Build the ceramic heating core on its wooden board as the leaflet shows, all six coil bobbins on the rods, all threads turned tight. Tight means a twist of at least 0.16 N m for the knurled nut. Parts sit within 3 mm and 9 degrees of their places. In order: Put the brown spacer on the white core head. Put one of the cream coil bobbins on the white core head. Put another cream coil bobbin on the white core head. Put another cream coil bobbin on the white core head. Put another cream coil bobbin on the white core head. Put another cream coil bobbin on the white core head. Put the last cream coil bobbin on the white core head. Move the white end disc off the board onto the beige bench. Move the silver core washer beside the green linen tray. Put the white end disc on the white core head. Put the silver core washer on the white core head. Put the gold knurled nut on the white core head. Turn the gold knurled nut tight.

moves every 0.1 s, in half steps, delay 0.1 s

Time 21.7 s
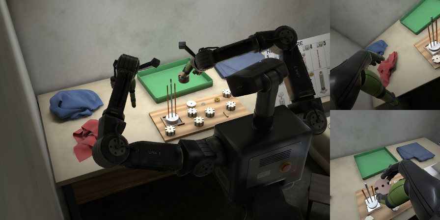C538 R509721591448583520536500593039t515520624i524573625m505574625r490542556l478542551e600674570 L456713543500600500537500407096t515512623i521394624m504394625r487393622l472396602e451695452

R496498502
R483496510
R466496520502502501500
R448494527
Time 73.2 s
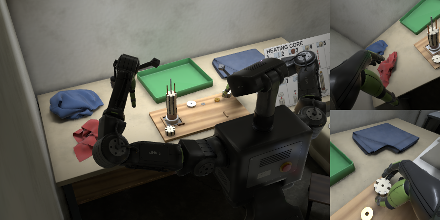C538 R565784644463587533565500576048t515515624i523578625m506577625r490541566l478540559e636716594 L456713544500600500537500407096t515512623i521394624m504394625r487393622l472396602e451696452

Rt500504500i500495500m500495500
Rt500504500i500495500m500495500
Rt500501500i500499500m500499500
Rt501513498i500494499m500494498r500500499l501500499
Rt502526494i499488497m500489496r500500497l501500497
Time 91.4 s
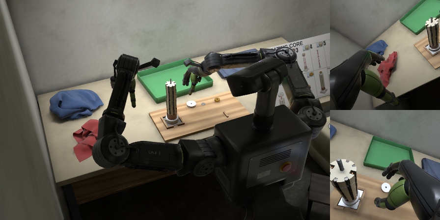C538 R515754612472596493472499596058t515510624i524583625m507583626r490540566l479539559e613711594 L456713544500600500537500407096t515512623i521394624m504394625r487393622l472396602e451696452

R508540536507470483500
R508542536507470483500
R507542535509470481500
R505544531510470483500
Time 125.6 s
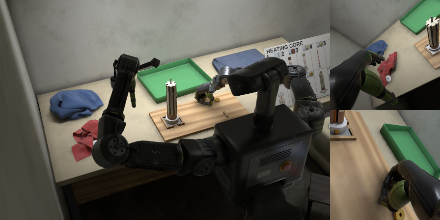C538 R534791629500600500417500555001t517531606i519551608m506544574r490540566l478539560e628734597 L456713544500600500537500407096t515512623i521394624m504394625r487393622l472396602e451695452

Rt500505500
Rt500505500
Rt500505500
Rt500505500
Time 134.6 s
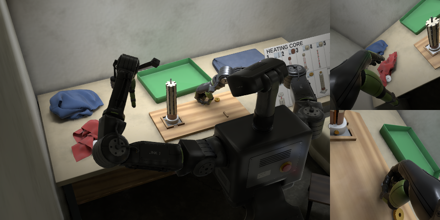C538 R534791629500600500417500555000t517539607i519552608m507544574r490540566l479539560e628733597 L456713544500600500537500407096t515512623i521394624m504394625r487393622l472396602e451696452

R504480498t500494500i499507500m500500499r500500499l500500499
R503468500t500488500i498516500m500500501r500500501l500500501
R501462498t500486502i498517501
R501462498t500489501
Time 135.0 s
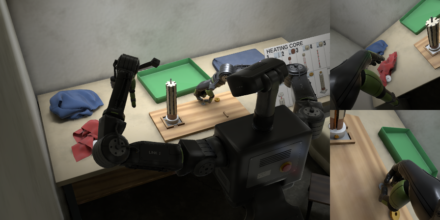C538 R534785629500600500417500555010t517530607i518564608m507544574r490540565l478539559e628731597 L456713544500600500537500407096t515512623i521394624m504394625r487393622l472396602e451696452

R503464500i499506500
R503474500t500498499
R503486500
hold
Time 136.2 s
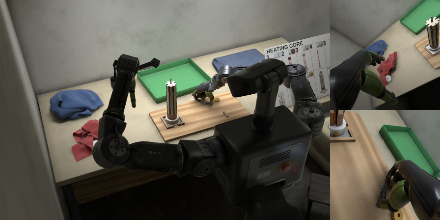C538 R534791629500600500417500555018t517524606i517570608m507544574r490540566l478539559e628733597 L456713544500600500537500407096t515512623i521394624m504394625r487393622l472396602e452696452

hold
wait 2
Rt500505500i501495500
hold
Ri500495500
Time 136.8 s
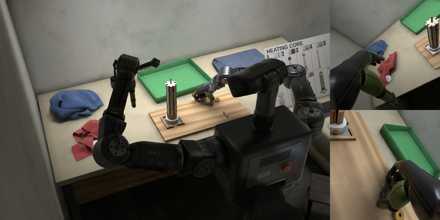C538 R534791630500600500417500555015t517526606i517568608m507544574r490540566l478539559e628733597 L456713544500600500537500407096t515512623i521394624m504394625r487393622l472396602e452696452

Ri500495500
Ri500495500
Rt500497500i501495500
Rt500496500i501495500
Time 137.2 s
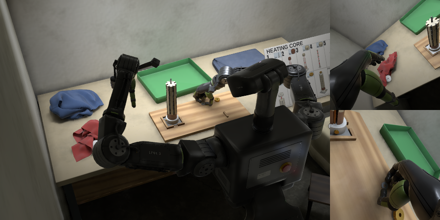C538 R534791629500600500417500555009t517529606i518562608m507544574r490540566l478539559e628733597 L456713544500600500537500407096t515512623i521394624m504394625r487393622l472396602e451696452

Ri501495500
Ri501495500
Ri500495500
Ri500495500
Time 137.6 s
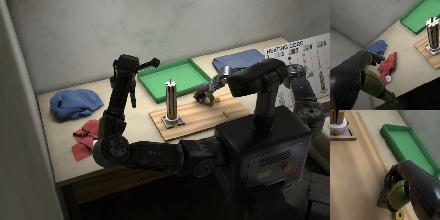C538 R534791629500600500417500555010t517526606i519556608m507544574r490540566l478539559e628733597 L456713544500600500537500407096t515512623i521394624m504394625r487393622l472396602e451696452

Rt500501500i500499500
Rt500504499i500498498m500500499r500500499l501500499
Rt500505500i500498500m499500500r500500501l501500500
Rt500505500
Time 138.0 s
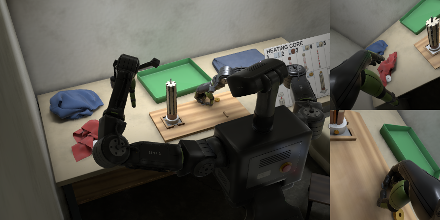C538 R534791629500600500417500555007t517527606i519554608m507544574r490540566l478539559e628733597 L456713544500600500537500407096t515512623i521394624m504394625r487393622l472396602e451696452

Rt500505501r500500501
Rt500505500
Rt500505500
Rt500505499
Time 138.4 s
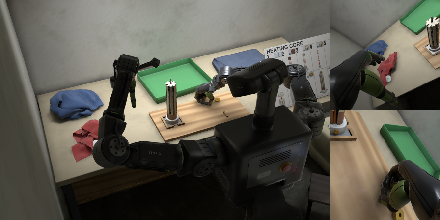C538 R534791629500600500417500555000t517534607i519552608m506544574r490540566l479539559e628733597 L456713544500600500537500407096t515512623i521394624m504394625r487393622l472396602e451696452

Rt500505500
Rt500505500
Rt500504500
Rt500504500
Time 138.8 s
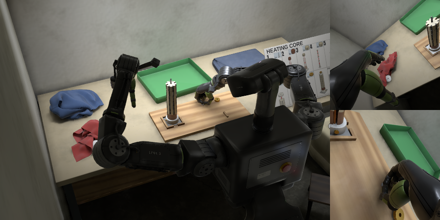C538 R534791629500600500417500555000t517539607i519552609m506544574r490540566l479539559e628733597 L456713544500600500537500407096t515512623i521394624m504394625r487393622l472396602e452696452

Rt501502499i501496498r500500499
Rt501502498m500500498r500500497l500500498
R501492498t500500498i500498498r500500498
R501480498t500494500i499507500m500500499r500500499l500500499
R503468500t499488500i498516500m500500502r500500501l500500501
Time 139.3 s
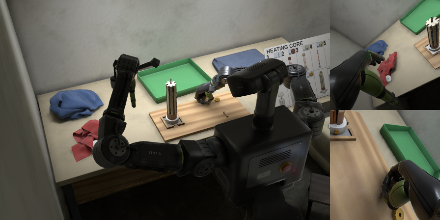C538 R534791629500600500417500555000t518540606i519551608m506544572r490540564l479539558e628733597 L456713544500600500537500407096t515512623i521394624m504394625r487393622l472396602e452696452

R503460500t499486501i498517500r500500502l500500502
R503460500t500489501
R503464500t500493501i499506500
R503474500t500497500
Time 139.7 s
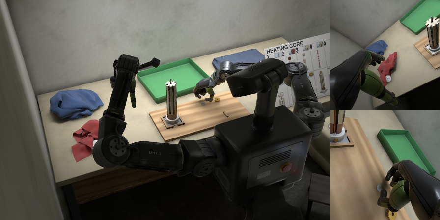C538 R534783630500600500417500555014t517527607i517568608m506544574r490540566l479539559e628730597 L456713543500600500537500407096t515512623i521394624m504394625r487393622l472396602e451696452

Ri500501500
Rt500500499
hold
R501498498
R501506498
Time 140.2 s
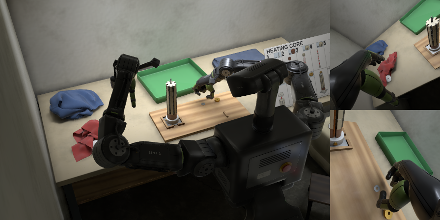C538 R534780630500600500417500555018t517524606i517570608m506544574r490540566l479539560e628729597 L456713544500600500537500407096t515512623i521394624m504394625r487393622l472396602e451696452

R501522498
R501536498
R503540500e497512500
R503534500
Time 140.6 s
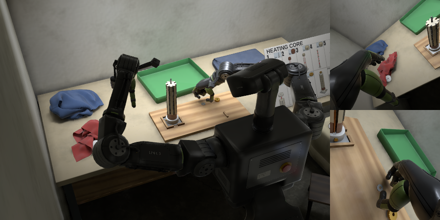C538 R534787630500600500417500555018t517524606i517570608m506544574r490540566l479539560e628732597 L456713544500600500537500407096t515512623i521394624m504394625r487393622l472396602e451696452

R502522497
R502512497
hold
R503500500
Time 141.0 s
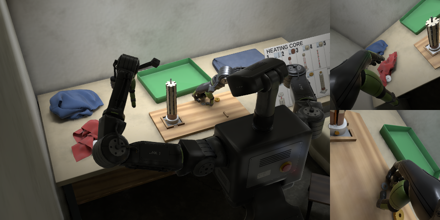C538 R534791629500600500417500555018t517524606i517570608m506544574r490540566l479539560e628733597 L456713544500600500537500407096t515512623i521394624m504394625r487393622l472396602e451696452

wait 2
Rt500505500i500495500
hold
Ri500495500
Ri501495500
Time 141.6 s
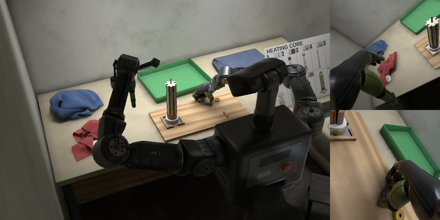C538 R534791629500600500417500555012t517528606i517566608m506544574r490540566l479539560e628733597 L456713544500600500537500407096t515512623i521394624m504394625r487393622l472396602e451696452

Ri501495500
Rt500497500i501495500
Rt500496500i500495500
Ri500495500
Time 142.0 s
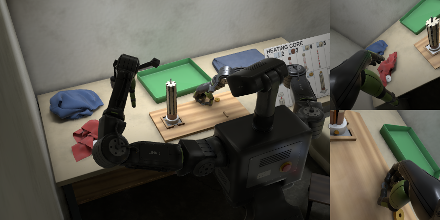C538 R534791629500600500417500555009t517529606i518562608m506543574r490540566l479539560e628733597 L456713544500600500537500407096t515512623i521394624m504394625r487393622l472396602e451696452

Ri500495500
Ri501494500
Ri501494499
Ri500499499
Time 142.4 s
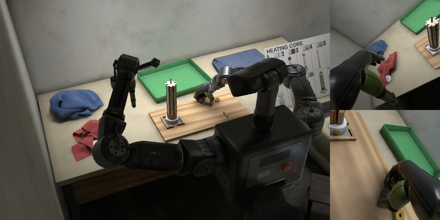C538 R534791629500600500417500555010t517525606i518556608m506543574r490540566l479539560e628733597 L456713544500600500537500407096t515512623i521394624m504394625r487393622l472396602e451696452

Rt500504499i500498498m500500499r500500499l500500499
Rt500505500i500498500m500500501r499500500l501500500
hold
Rt500504501m500500501
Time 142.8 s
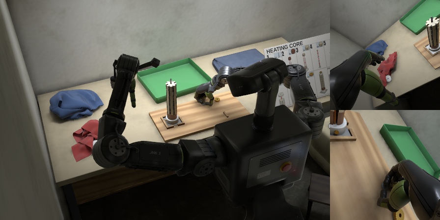C538 R534791629500600500417500555004t517529606i519552608m506543574r490540566l479539559e628733597 L456713544500600500537500407096t515512623i521394624m504394625r487393622l472396602e451696452

Rt500505500
Rt500505500r501500500
Rt500505500
Rt500505500
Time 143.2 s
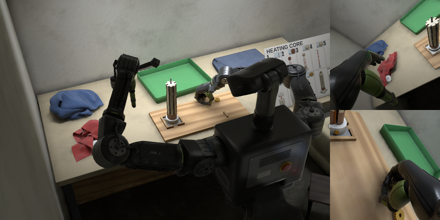C538 R534791629500600500417500555000t517534607i519552608m506543574r490540566l479539560e628733597 L456713544500600500537500407096t515512623i521394624m504394625r487393622l472396602e451696452

Rt500505500
Rt500505500
Rt500505500
Rt501501499i501498499
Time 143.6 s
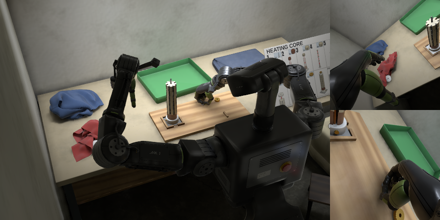C538 R534791629500600500417500555000t517540607i519552608m506543574r491540566l479539560e628733597 L456713544500600500537500407096t515512623i521394624m504394625r487393622l472396602e451696452

Rt501502498i501496498m500500498r499500498l500500498
R503490500t500500498i500498498
R503478500t500494500i499507500m500500499r500500499l500500499
R503468500t500487500i498516500m500500501r500500501l500500501
R501462498t499485500i498517500
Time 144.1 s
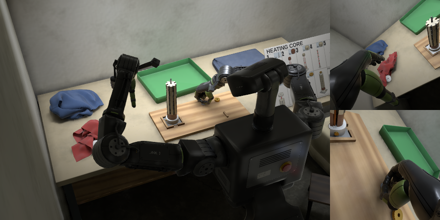C538 R534788630500600500417500555000t517537606i519554607m506543573r490540565l479539558e628731597 L456713544500600500537500407096t515512623i521394624m504394625r487393622l472396602e451696452

R501462498t499490500i498513500
R503464500t500495500i499506500
R503474500
R503486500
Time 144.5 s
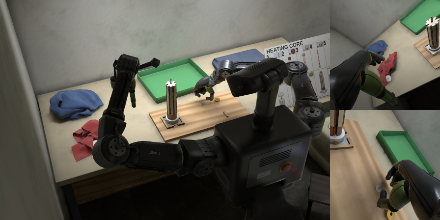C538 R534781629500600500417500555017t517525606i517570608m506543574r490540566l479539559e628729597 L456713544500600500537500407096t515512623i521394624m504394625r487393622l472396602e451696452

hold
hold
hold
R502516497
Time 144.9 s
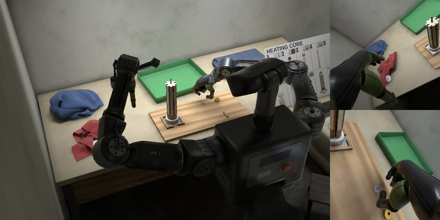C538 R534780630500600500417500555018t517524606i517570608m506543574r490540566l479539559e628728597 L456713544500600500537500407096t515512623i521394624m504394625r487393622l472396602e451696452

R504534498
R503542500
R503538500
R504530498e497510500
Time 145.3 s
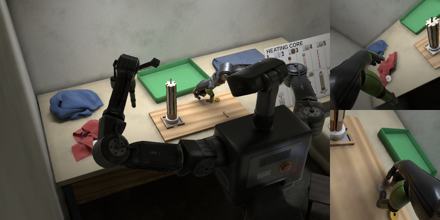C538 R534788629500600500417500555018t517524606i517570608m506543574r490540566l479539559e628733597 L456713544500600500537500407096t515512623i521394624m504394625r487393622l472396602e451696452

R503518500
hold
R501502498
hold
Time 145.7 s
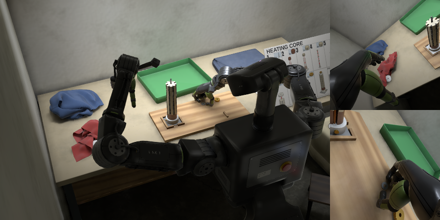C538 R534791629500600500417500555018t517524606i517570608m506543574r490540566l479539559e628733597 L456713544500600500537500407096t515512623i521394624m504394625r487393622l472396602e451696452

hold
Rt500505500i500495500
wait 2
Ri500495500
Rt500501500i500495500
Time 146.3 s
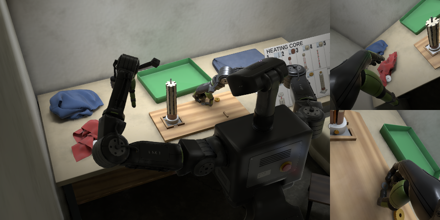C538 R534791629500600500417500555011t517529606i517566608m506543574r490540566l479539559e628733597 L456713544500600500537500407096t515512623i521394624m504394625r487393622l472396602e451695452

Rt500501500i500495500
Rt500503500i500495500
Rt500503500i500495500
Rt500504500i500495500
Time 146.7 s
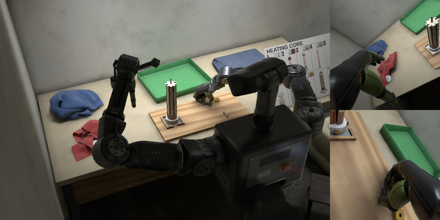C538 R534791629500600500417500555006t517531607i518560608m506543574r490540566l479539559e628733597 L456713544500600500537500407096t515512623i521394624m504394625r487393622l472396602e451695452

Rt500503500i501495500
Rt500503500i501495500
Rt500503500i501495500
Rt500503500
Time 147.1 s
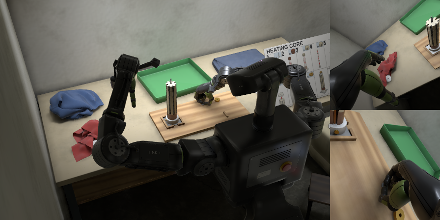C538 R534791629500600500417500555000t517535607i519554608m506543574r490540566l479539559e628733597 L456713544500600500537500407096t515512623i521394624m504394625r487393622l472396602e451695452

Rt500503500
Rt500504499i500499499
Rt500504499
Rt500505500
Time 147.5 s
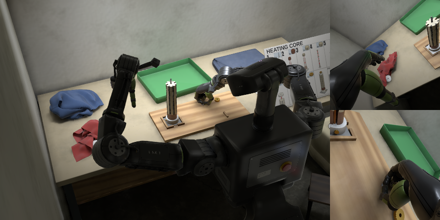C538 R534791629500600500417500555000t517539606i519552608m506543574r490540566l479539559e628733597 L456713544500600500537500407096t515512623i521394624m504394625r487393622l472396602e451695452

hold
Rt500501499i500497499m500500499r500500499
R504496498t501501498m500500498r500500498l500500499
R504486498t501496500i500501499m500500499r500500499
R503472500t500491500i498512500m500500501r500500501l501500500
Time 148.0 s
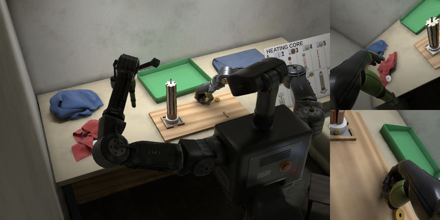C538 R534791629500600500417500555000t517540606i519551608m506543573r490540565l479539559e628733597 L456713544500600500537500407096t515512623i521394624m504394625r487393622l472396602e451696452

R501464498t499488499i498516500l500500501
R501462498t499487501i498516500
R503464500t500491502l500500501
R503468500t500495501
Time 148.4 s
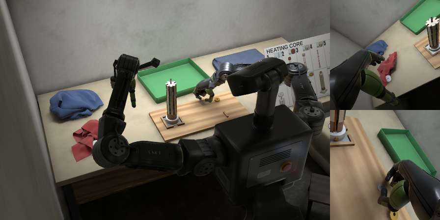C538 R534785629500600500417500555011t517529606i517566608m506543574r490540566l478539559e628730597 L456713543500600500537500407096t515512623i521394624m504394625r487393622l472396602e451695452

R503480500t500498499
hold
hold
hold
R501514498
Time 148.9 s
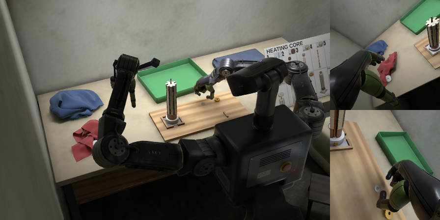C538 R534781629500600500417500555018t517524606i517570608m506543574r490540566l479539560e628729597 L456713544500600500537500407096t515512623i521394624m504394625r487393622l472396602e451696452

R501530498
R501538498e499510502
R503536500e494512501
R504528498
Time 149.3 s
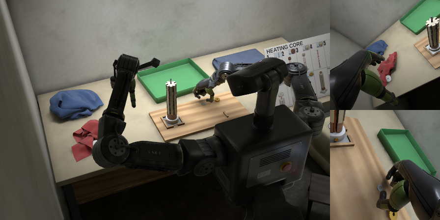C538 R534786629500600500417500555018t517524606i517570608m506543574r490540566l479539560e628731597 L456713544500600500537500407096t515512623i521394624m504394625r487393622l472396602e451696452

R502518497
R501506498
hold
R503500500
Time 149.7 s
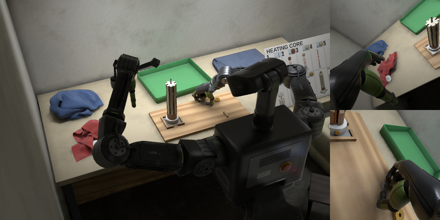C538 R534791629500600500417500555018t517524606i517570608m506543574r490540566l479539560e628733597 L456713544500600500537500407096t515512623i521394624m504394625r487393622l472396602e451696452

hold
R503498500
hold
Rt501505500i501495500
hold
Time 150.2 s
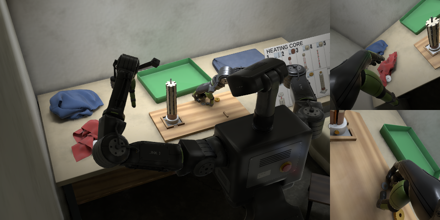C538 R534791629500600500417500555017t517524606i517569608m506543574r490540566l479539560e628733597 L456713544500600500537500407096t515512623i521394624m504394625r487393622l472396602e451696452

hold
Rt500502500i500495500
Rt500501500i500495500
Rt499497500i500495500
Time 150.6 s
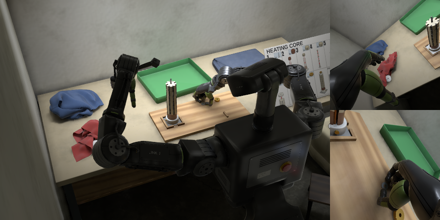C538 R534791629500600500417500555009t518529606i518563608m506543574r490540566l479539560e628733597 L456713544500600500537500407096t515512623i521394624m504394625r487393622l472396602e451696452

Ri501495500
Ri501495500
Rt500498500i501495500
Ri500495500
